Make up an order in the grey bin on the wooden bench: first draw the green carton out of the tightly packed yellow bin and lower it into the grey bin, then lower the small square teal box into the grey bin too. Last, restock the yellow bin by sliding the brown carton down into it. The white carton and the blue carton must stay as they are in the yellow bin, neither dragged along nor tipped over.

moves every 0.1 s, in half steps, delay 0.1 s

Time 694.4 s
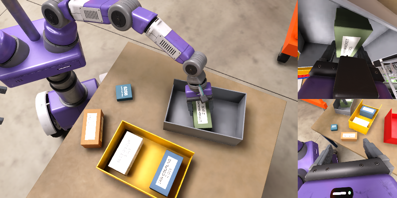C564 R390654319575565512521495402094e309599375 L549721340521588458597478502069e476650405

hold
hold
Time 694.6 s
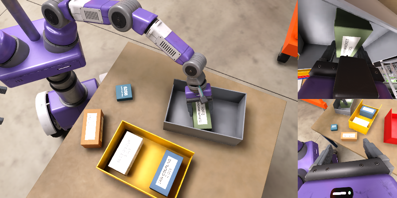C564 R390654319575565513521495402094e309599375 L549723340521588458597478502069e476650405

L500502500
hold
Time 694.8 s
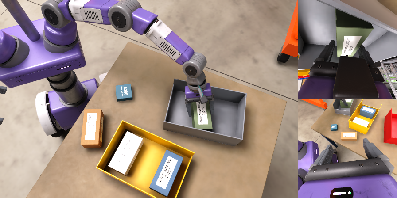C564 R390654319575565512521495402094e309599375 L549723340521588458597478502084e476650405

hold
hold
L500472500
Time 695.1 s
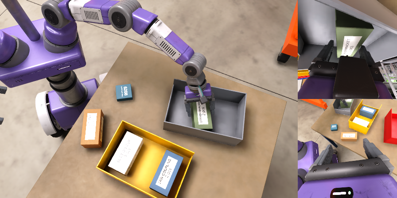C564 R390654319575565513521495402094e309599375 L549723340521588458597478502084e476650405

L498440502
L497408504
